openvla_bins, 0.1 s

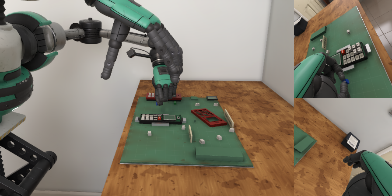R -12 -43 490, 0 95 31, 100 2 -6, 96, tips 15 -12 123, 21 106 124, 4 106 125, -13 107 122, -28 104 102. L 44 24 999, -1 95 32, -21 -32 93, 0, tips 18 -35 107, 19 -54 109, 7 -44 66, -10 -41 59, -22 -41 53. Base. Camera 365, 0 -95 -31

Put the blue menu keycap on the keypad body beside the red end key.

128 128 128 128 128 128 255 128 128 128 128 128 128 128 128 128 128 128 128 128 128 128 128 130 121 127 101 119 0 128 128 128 128 128 128 128 128 128 128 128 128 128 128 128 128 128 128
